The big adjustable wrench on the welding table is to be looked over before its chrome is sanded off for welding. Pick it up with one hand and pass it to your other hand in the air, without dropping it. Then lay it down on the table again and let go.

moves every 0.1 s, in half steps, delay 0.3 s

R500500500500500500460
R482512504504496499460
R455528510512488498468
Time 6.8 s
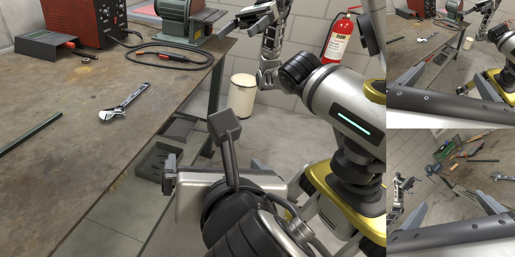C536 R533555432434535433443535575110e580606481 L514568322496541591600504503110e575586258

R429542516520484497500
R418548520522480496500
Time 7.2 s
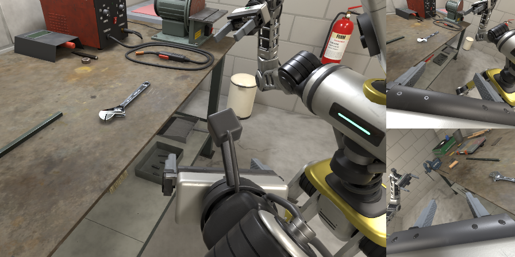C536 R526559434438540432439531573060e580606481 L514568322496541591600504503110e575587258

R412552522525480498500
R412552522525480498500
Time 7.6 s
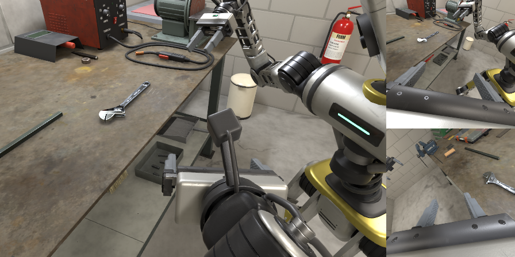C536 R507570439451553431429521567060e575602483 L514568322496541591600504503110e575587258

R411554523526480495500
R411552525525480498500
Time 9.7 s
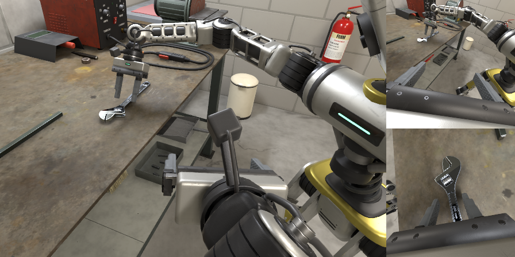C536 R452620450485587454405500531052e533566474 L515568322496541591600504503110e575586258

R500510500
R500506500
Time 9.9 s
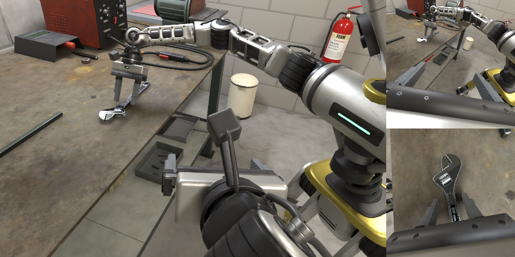C536 R452623449486587454405500530052e531566473 L514568322496541591600504503110e575586258

hold
hold
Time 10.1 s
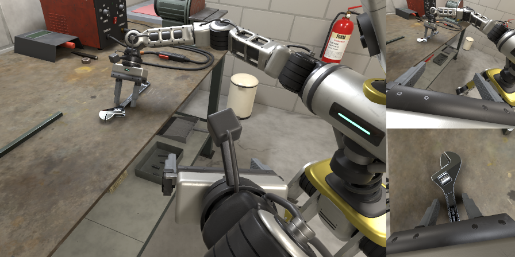C536 R452624449486587454404500529052e531566472 L514568322496541591600504503110e575586258

R500502500502498499482
R502502499502498499460
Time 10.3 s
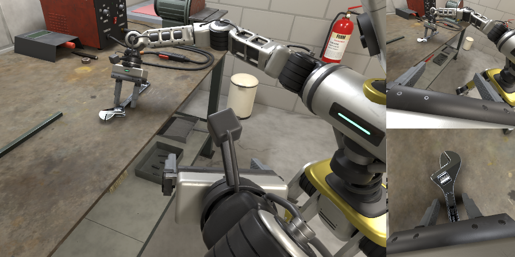C536 R452625449486587453404500529052e531566473 L515568322496541591600504503110e575586258

R500502500500500500460
R500502500500500500478
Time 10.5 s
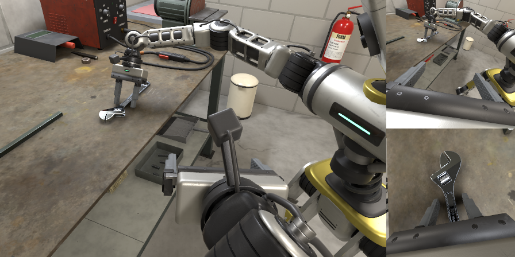C536 R452625449486587454404500529052e531566473 L515568322496541591600504503110e575586258

hold
L498500501500500500460
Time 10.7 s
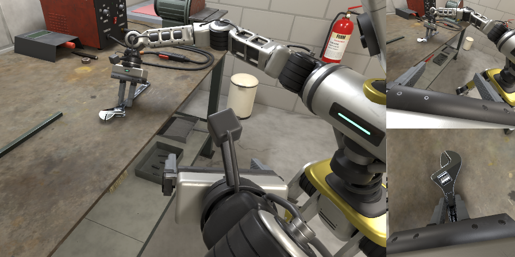C536 R452625449486588454404500529022e531566472 L514568322496541591600504503110e575586258

R500498500 L496506506498498507460
R500490500 L492512513497498516468
R500474500 L487516517495496521500
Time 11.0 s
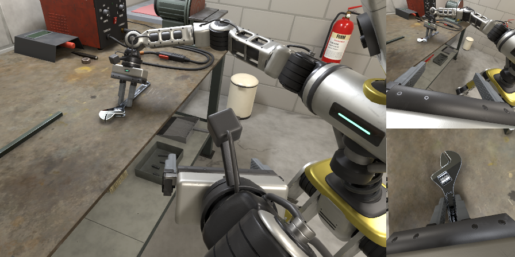C536 R452625449486588454404500529022e531566472 L515568322496541591600504503110e575586258

R499456496498502501500 L486518520495494523500
R497450492498512501500 L488518519495494523500
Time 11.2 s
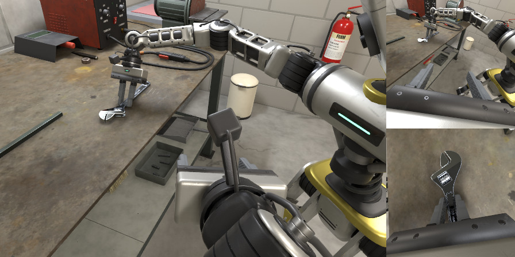C536 R452625449486588454404500529022e531566473 L514568323494541591600506504070e575587258

R497450492498524501500 L488518519493494524500
R497452491499532503500 L486518520494496525500
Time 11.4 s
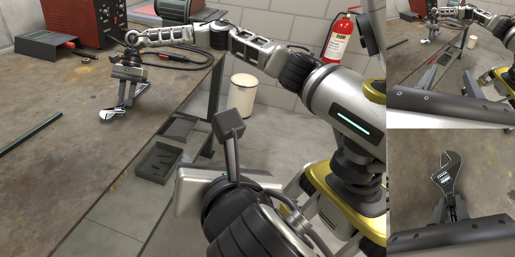C536 R452624450487588455404500529022e531566473 L512570325490542590599514505060e575588258

R497454486499534503500 L486518520496496525500
R496456478498534501500 L486518520496494525500
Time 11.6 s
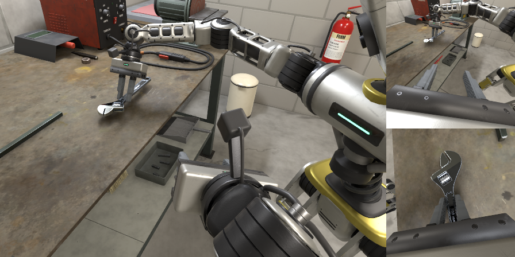C536 R452620449486588454405500530022e532565473 L511572327485543589598520506060e576590259

R497460473498536501500 L486518520494494525500
R498466471500536500500 L486518520493494524500
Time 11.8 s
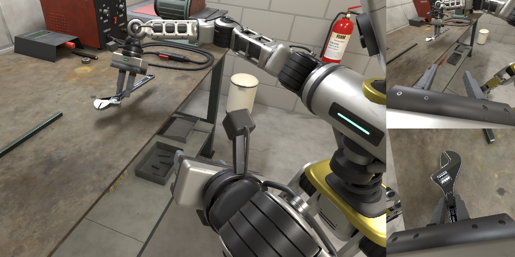C536 R451615448481588456409500541022e535565476 L510574329480543588595529507060e576592259

R497470467498536501500 L486516520493494524500
R497476463498534501500 L486516520495496523500
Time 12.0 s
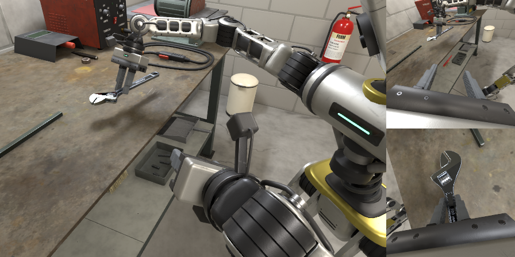C536 R451610446473588460417500556022e537566477 L508576332473542586591540509060e577594259

R497480463498534501500 L486518520496496525500
R497482463498536501500 L486516520494494525500
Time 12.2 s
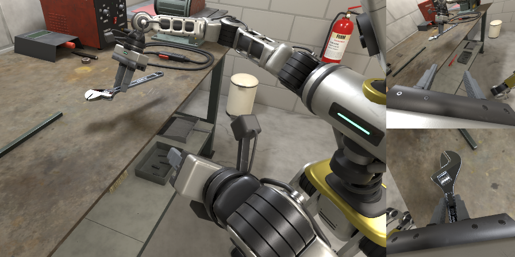C536 R450606443468588465426500567022e538566478 L506578334467542585587549510060e577596259

R499486462498536501500 L488516519494494525500
R499488460500536500500e485478486 L488516521496496525500
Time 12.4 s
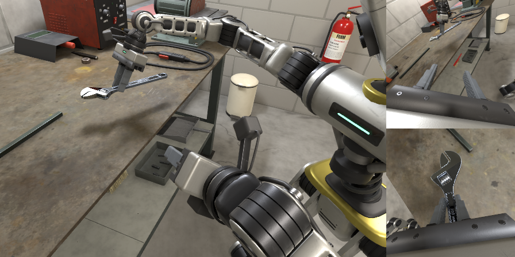C536 R450604439464588469435500576022e538566478 L504580336462540583582557510060e578597260

R499490460500536500500 L486518520495496523500
R499488460501534502500 L486516520493494524500
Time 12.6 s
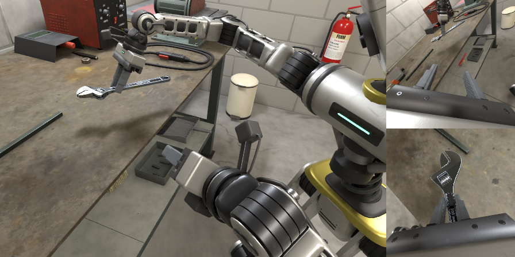C536 R449603435459588474447500585022e537565477 L503582338456538582576564511060e578600261

R501492461500534500500 L488516521494494525500
R501492460498536501500 L488514519496494525500
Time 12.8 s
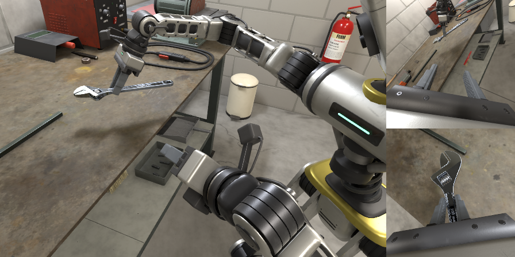C536 R449602430457588480459500591022e536563476 L501584341452535580569571510060e579602262

R501490460498536501500 L488516519495494523500
R501490461500536500500 L488516519493496524500
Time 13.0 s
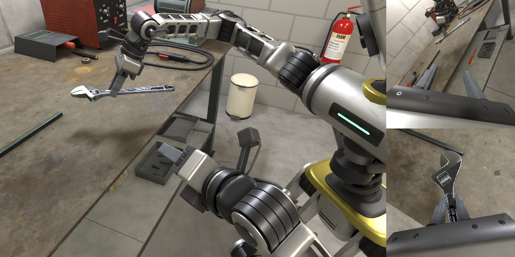C536 R449601426454588487472500596022e534560474 L499586343447532578562578510060e579604263

R499490462501536502500 L486516520494496525500
R501490461501536502500 L486516520496494525500
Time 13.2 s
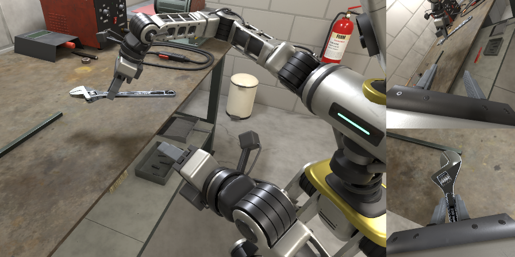C536 R448601422452588493486500599022e531558471 L498587345442528577554583510060e579606264

R501490461500536500500 L488514521496494525500
R501490461500536500500e470466445 L490514520493494524500
